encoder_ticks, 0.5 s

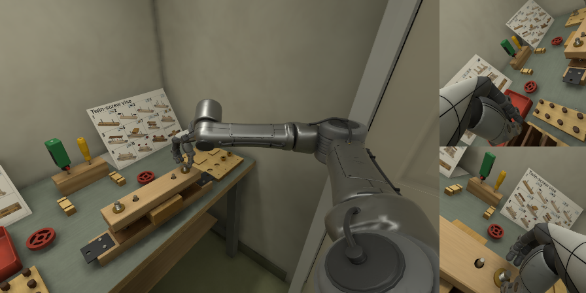R joints 50 74 -50 111 59 -60 46, 680 -362 972, 0 2 -100, 99 12 1, 35, tips 14 25 134, 26 76 135, 7 77 136, -11 43 71. L joints 60 78 -51 135 65 -69 55, 573 239 1053, 0 0 -100, -94 34 0, 0, tips 18 -45 134, 26 -55 135, 6 -53 135, -11 -45 65. Torso joints 698. Base. Head -40 31. Camera 124 -58 1419, 65 -55 -52, -64 -76 0
2614,2891,1481,3312,2718,1360,2575,35,14,25,134,26,76,135,7,77,136,-11,43,71,2730,2938,1472,3585,2789,1258,2672,0,18,-45,134,26,-55,135,6,-53,135,-11,-45,65,698,0,0,2048,1592,2405

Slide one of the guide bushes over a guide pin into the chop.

2650,2921,1508,3235,2786,1334,2535,39,14,23,134,26,78,135,7,79,135,-11,43,71,2731,2938,1472,3584,2789,1257,2672,0,18,-48,133,25,-53,134,6,-53,134,-11,-45,65,698,0,0,2048,1591,2405
